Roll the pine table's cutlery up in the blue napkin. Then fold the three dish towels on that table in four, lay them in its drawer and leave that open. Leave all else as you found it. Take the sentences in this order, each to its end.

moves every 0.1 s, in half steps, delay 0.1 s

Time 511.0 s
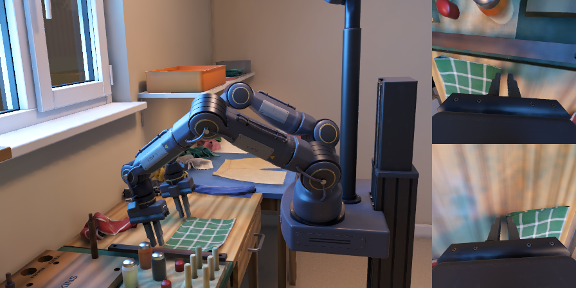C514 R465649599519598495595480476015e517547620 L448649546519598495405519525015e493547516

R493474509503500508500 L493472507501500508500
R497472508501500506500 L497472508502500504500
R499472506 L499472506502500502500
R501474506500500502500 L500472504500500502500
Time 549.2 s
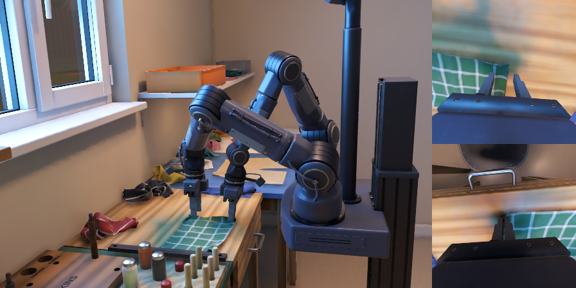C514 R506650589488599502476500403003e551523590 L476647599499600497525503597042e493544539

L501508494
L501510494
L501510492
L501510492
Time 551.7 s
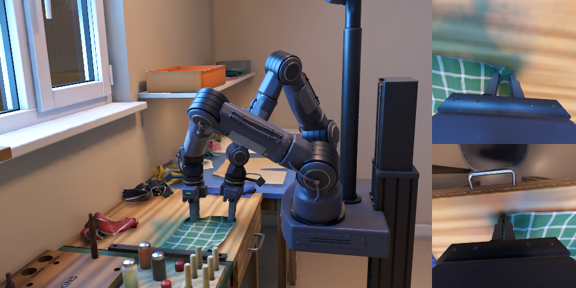C514 R506650589488599502476500403003e551524591 L475651595500600498525502597022e492546535

L501508494
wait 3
L503506494
L503506494498500500495
L501508494
L501508492498500500490
L501506492498500500490
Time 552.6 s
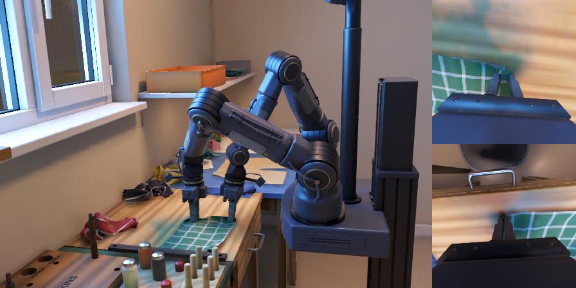C514 R506650589488599502476500403003e551524590 L475651594500600498525502597021e492546535

L501506490500500500490
L501508492500500500494
L501508492498500500494
L501506492498500500494
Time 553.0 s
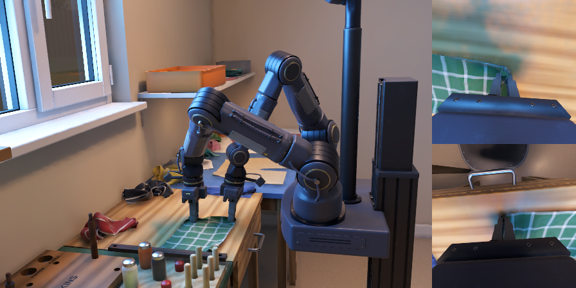C514 R506650589488599502476500403003e551524590 L474651593499600498525502597012e492545534

hold
hold
hold
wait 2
R500496498 L502502496500498498490
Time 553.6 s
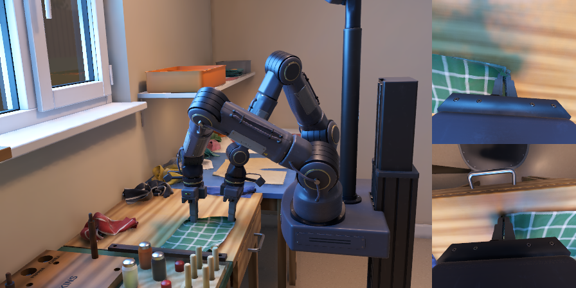C514 R506650589488599502476500403003e551524590 L474651593499600498525502597005e492545534

R500492496 L500496496
R501486494 L500488496500498498500
R501482494 L500480498500496496500
R499482494 L500478498
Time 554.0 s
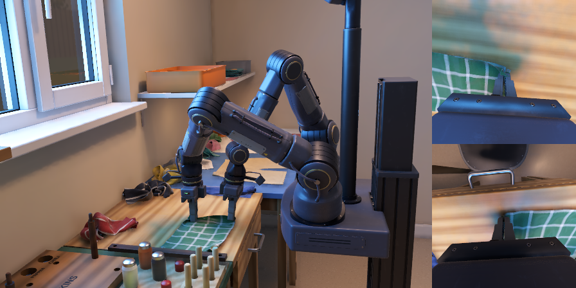C514 R505647587488599502476500403003e553522590 L474649592502600499522501597004e493544533

R499482492 L500478498500498498500
R501486494502500500500 L500482498500498498500
R500490496 L500486498500498498500
L502492500500498498500
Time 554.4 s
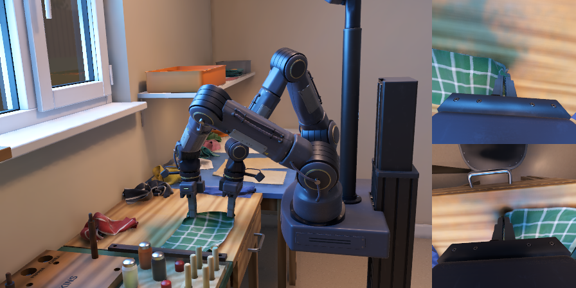C514 R505645586488599503476500403003e556522589 L474646591503600499521501598004e494543531

R502498500
hold
hold
R500490498 L500492498
R499482494 L499482494502500500500
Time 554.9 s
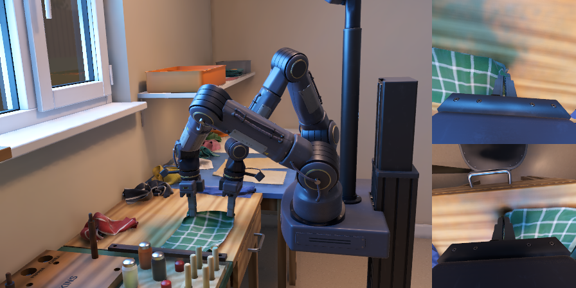C514 R505644586488599503476500403003e557521589 L474645591504600499521500598004e494543531

R497474488502500500500 L497472490502498498500
R494466483504498500500 L495468487504498498500
R492464479504498500500 L494468485504498496500
R492466477504498498500 L494470481504498496500
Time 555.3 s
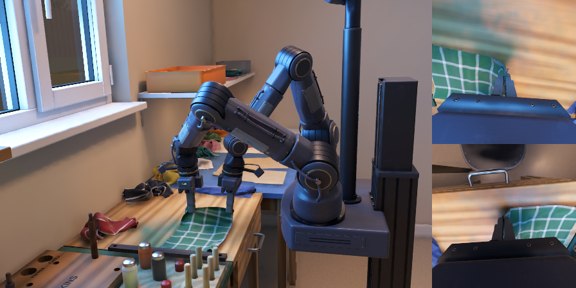C514 R504638583488599505477502403003e561520588 L473639589505600501520498598004e496540526

R493468475506498499500 L494472477504498496500
R493472475506498499500 L492474477504498496500
R493474471504498498500 L493478475504496496500
R491476471506500499500 L491482473504496496500
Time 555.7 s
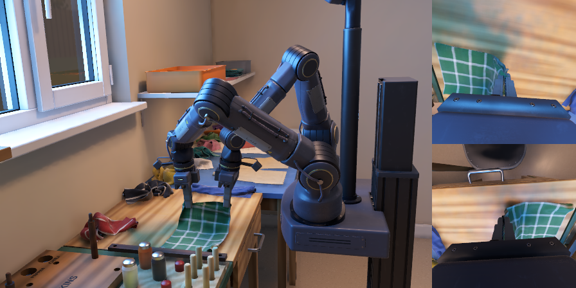C514 R502632577489599509478506403003e564520585 L471634584508600505518494598004e498538519

R489482469506500499500 L491486471506498497500
R488490462506498499500e501522468 L489490469506496499500
R490496463506498499500 L491496469506496499500
R490498463508498499500 L492498467506498499500
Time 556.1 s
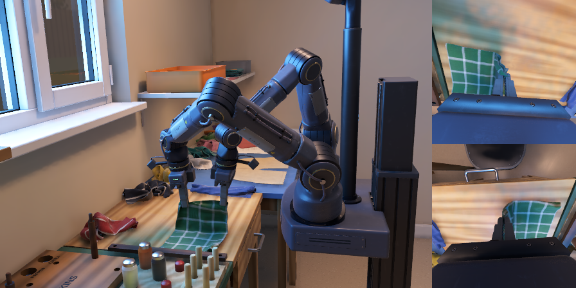C514 R499629570491599513479511403003e565525579 L468631577509599509515490598004e500537512

R488500462506498499500 L490500467506498499500
R488502462506498499500 L492500467506496499500
R488500464506500499500 L491498469506496497500
R490500463506498497500 L491500469508498497500
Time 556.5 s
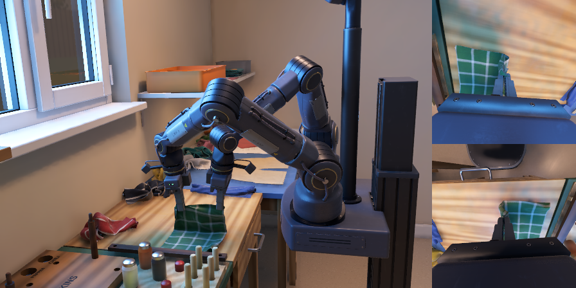C514 R496629561492598519480517403003e563531573 L466632570511598514513485598004e502538506

R490506465506498497500 L491504469508498499500
R490510465508500499500 L491508469508496499500
R490514467508500499500 L491512471506496497500
R491518469508498499500 L491516473506498497500
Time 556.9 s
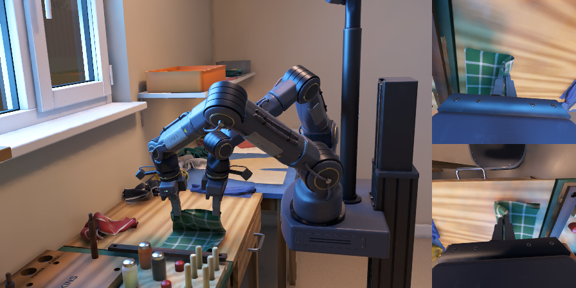C514 R493631553493597525481523405003e560538568 L463633562512597520511478597004e504540499

R491522471506498499500 L493520475508498499500
R491522471506498499500 L495520475508498499500
R491524471506498497500 L494520477506498499500
R493528471506498497500 L492522479506496497500
